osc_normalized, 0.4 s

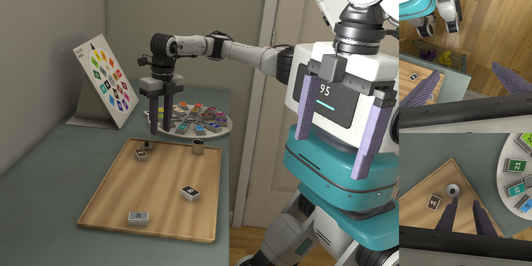R 403 -374 70, 0 0 -100, -95 -32 1, 37. L 319 222 285, 0 0 -100, 0 100 0, 128. Base. Camera 760 633 551, -40 -82 -41, -91 40 8

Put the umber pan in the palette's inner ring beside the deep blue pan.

[0.382, 0.271, -0.027, 0.001, 0.007, -0.425, 0.42, 0.000, 0.000, 0.000, 0.000, 0.000, 0.000, -1.00, 0.000, 0.000, 0.000]
